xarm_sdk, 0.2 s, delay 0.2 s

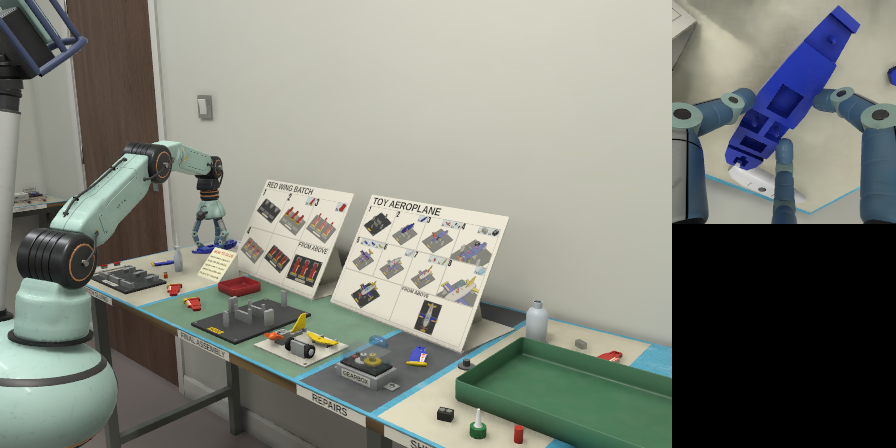R 573 306 58, 1 0 -100, -10 100 0, 55, tips 0 -36 147, 30 18 147, -30 18 146. Base. Camera -529 -1259 518, 72 66 -21, 68 -74 -2
arm.set_servo_cartesian([572.5, 305.9, 57.8, -179.9, 0.4, -174.5])
arm.set_gripper_position(327)
arm.move_thumb(0.0, -36.0, 146.8)
arm.move_index(30.0, 17.8, 146.5)
arm.move_middle(-30.2, 17.9, 145.9)
base.move(0.0, 0.0, 0.0)

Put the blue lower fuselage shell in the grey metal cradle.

arm.set_servo_cartesian([571.1, 305.8, 114.0, -179.8, 0.4, -174.5])
arm.set_gripper_position(240)
arm.move_thumb(0.0, -28.3, 145.0)
arm.move_index(25.6, 11.3, 145.1)
arm.move_middle(-27.2, 13.2, 144.9)
base.move(0.0, -0.1, 0.0)
